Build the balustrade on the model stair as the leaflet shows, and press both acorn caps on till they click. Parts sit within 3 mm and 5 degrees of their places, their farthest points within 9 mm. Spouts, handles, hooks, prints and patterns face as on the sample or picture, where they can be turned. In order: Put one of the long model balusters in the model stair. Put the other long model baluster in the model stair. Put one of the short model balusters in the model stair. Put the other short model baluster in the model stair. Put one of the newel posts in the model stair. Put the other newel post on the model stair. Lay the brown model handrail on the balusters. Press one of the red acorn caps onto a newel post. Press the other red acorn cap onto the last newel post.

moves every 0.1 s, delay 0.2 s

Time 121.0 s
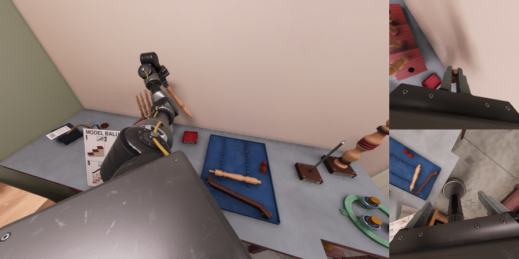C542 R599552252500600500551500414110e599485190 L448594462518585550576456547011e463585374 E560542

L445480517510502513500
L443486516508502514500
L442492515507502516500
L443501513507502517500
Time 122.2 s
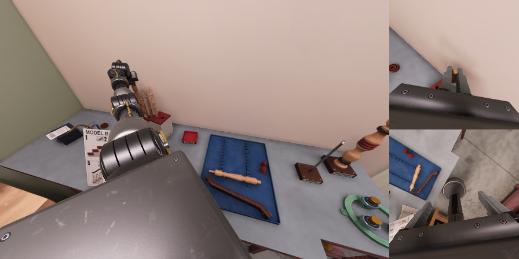C542 R599552252500600500551500414110e599485190 L385600474481566573596495529011e426577364 E560542

L494515493499500501500
L498508497499500501500
L499503499
hold
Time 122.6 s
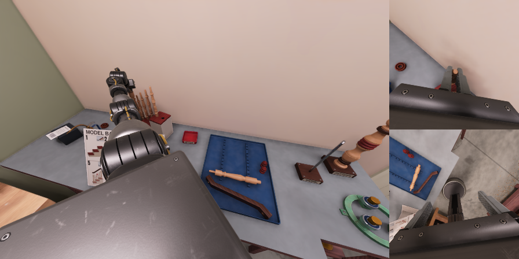C542 R599552253500600500550500414110e599485190 L380608471479567572596499529011e425581363 E560542

hold
hold
hold
L501501499
L501502500
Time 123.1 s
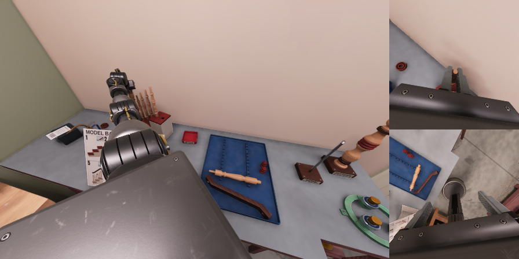C542 R599552253500600500551500414110e599485190 L380609471479567571596500529011e425581363 E560542

L501503500
L500503500500500501500
L500505499
L500505499
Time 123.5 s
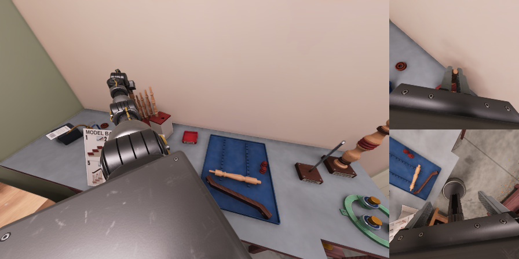C542 R599552252500600500551500414110e599485190 L380610471479567571596500529011e425582362 E560542

L500505499
L500505499
L500506500499500499500
L500507500
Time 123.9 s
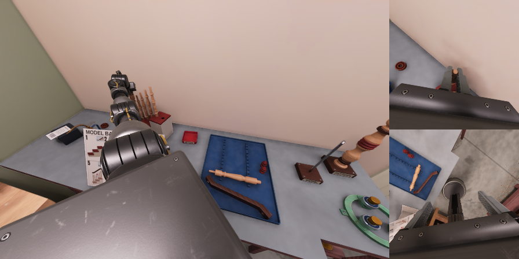C542 R599552253500600500551500414110e599485190 L380612471479567571596500529011e425583362 E560542

L501509500
L501511500
L500514501
L500515501
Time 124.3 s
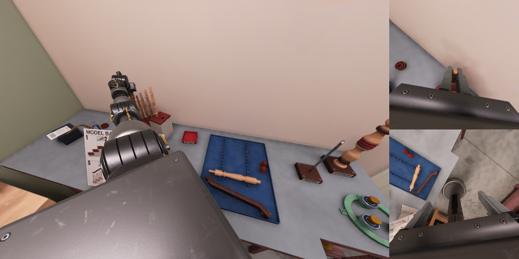C542 R599552253500600500550500414110e599485191 L380612471478567571596500529011e425582363 E560542

L500516501
L500518501
L499519501
L499519501
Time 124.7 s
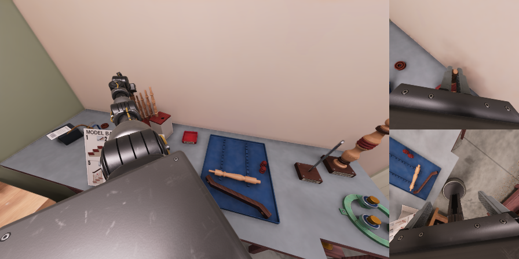C542 R599552253500600500551500414110e599485191 L380614472478566572596500529011e425583364 E560542

L499519501
L500519501
L500518501
L500518501497500499500
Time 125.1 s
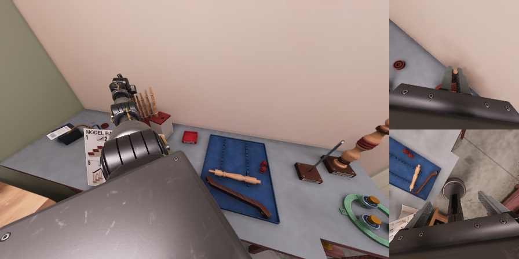C542 R599552253500600500551500414110e599485191 L380616471479567572596500529011e425583363 E560542

L500518501
L500519501
hold
hold
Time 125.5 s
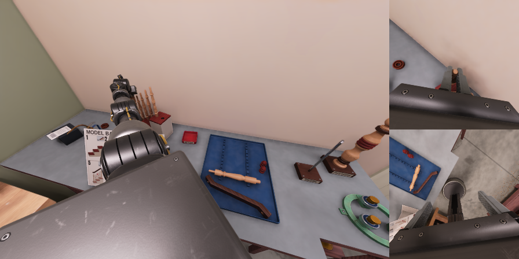C542 R599552253500600500550500414110e599485192 L379617472478567571596500529011e424582364 E560542

L500515501
L500510500498500499500
L500505500499500500500
L500501500
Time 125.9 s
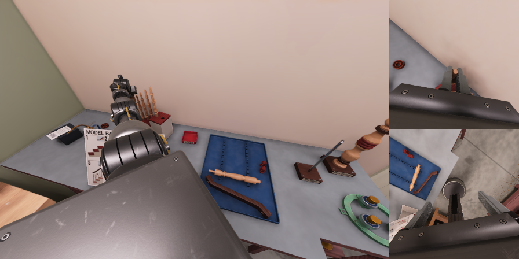C542 R599552253500600500551500414110e599485191 L380617471479567571596500529011e425583363 E560542

L500500500
L500500500500500500533
hold
hold
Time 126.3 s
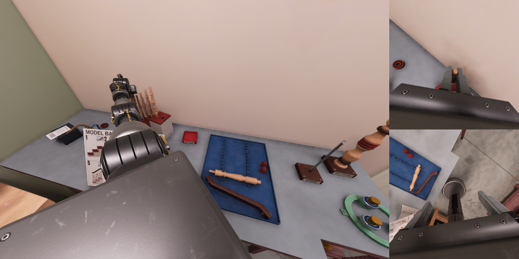C542 R599552252500600500550500414110e599485190 L380617471479567571596500529011e425584362 E560542

hold
hold
hold
hold
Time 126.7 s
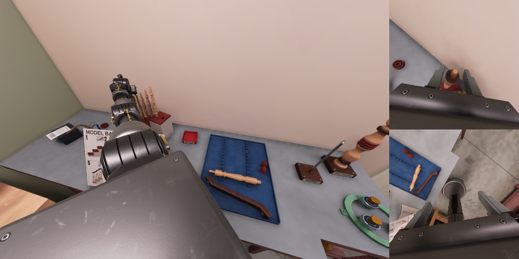C542 R599552252500600500551500414110e599485190 L380617471479567571596500529044e425584362 E560542

L500499499
hold
hold
hold
L501493497
